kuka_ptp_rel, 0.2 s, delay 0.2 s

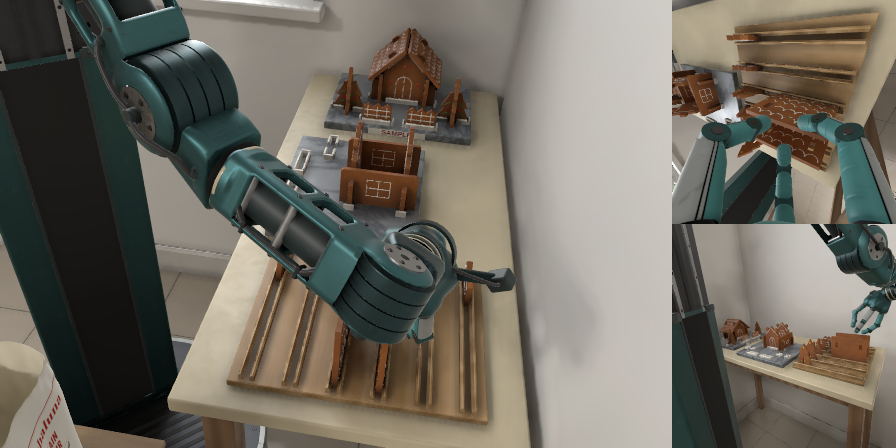R joints -16 39 42 63 -102 94, 439 256 139, -43 27 -86, 26 -88 -40, 37, tips 0 -26 152, 24 14 152, -23 14 152. Torso joints 756. Base. Camera 823 -107 658, -64 45 -62, 54 84 5

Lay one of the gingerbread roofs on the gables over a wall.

PTP_REL {A1 -0.11, A2 0.12, A3 -0.73, A4 -0.10, A5 0.37, A6 -0.49}
GRIP(34.2)
SET_thumb({thumb_x 0.0, thumb_y 1.8, thumb_z 0.0})
SET_index({index_x -1.6, index_y -1.1, index_z 0.1})
SET_middle({middle_x 2.3, middle_y -1.7, middle_z -0.6})
